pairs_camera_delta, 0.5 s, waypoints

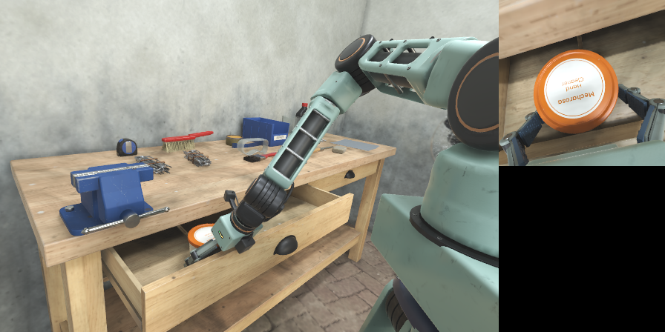R -98 242 712, -46 65 61, 71 -14 69, 138. Camera 1195, 9 -95 -29

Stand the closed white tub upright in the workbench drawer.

position x=+27 y=-106 z=-49
